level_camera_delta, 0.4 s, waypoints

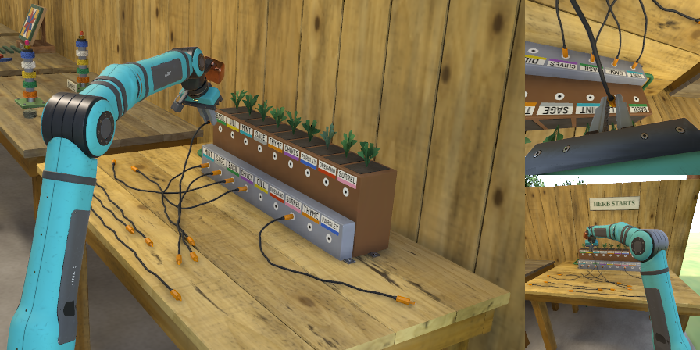R -130 493 1914, 27 82 51, -88 -1 48, 12. Base. Camera 1547, 2 32 95, 100 -5 0

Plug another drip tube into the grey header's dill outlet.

R556611392505535495488 B500500500
